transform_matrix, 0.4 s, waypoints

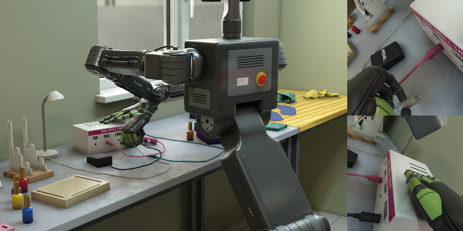R 542 77 55, -7 32 -94, 38 88 27, 31, tips 55 104 75, 27 143 98, 3 157 97, -19 150 91, -41 126 81. L 398 143 29, -1 -7 -100, -2 -100 7, 2, tips 17 -34 106, 18 -58 108, 6 -45 63, -11 -42 56, -22 -42 51. Base. Camera -1299 1276 573, 77 -60 -20, -62 -79 0
right matrix: -0.923 0.379 -0.072 0.542 0.337 0.884 0.323 0.077 0.186 0.274 -0.943 0.055; gripper: 0.031; thumb: 0.055 0.104 0.075; index: 0.027 0.143 0.098; middle: 0.003 0.157 0.097; ring: -0.019 0.150 0.091; little: -0.041 0.126 0.081
left matrix: 1.000 -0.019 -0.008 0.398 -0.020 -0.997 -0.074 0.143 -0.006 0.074 -0.997 0.029; gripper: 0.002; thumb: 0.017 -0.034 0.106; index: 0.018 -0.058 0.108; middle: 0.006 -0.045 0.063; ring: -0.011 -0.042 0.056; little: -0.022 -0.042 0.051
base: 0.000 0.000 0.000

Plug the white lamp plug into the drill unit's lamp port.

right matrix: -0.925 0.356 -0.130 0.529 0.314 0.913 0.260 0.074 0.211 0.199 -0.957 0.036; gripper: 0.016; index: 0.027 0.143 0.096; middle: 0.008 0.144 0.111; ring: -0.013 0.134 0.108; little: -0.037 0.116 0.092
left matrix: 1.000 -0.021 -0.008 0.433 -0.022 -0.997 -0.075 0.143 -0.006 0.075 -0.997 0.029; gripper: 0.000; thumb: 0.018 -0.042 0.103; index: 0.019 -0.050 0.104; ring: -0.011 -0.043 0.056; little: -0.021 -0.040 0.052
base: 0.000 0.000 -0.001
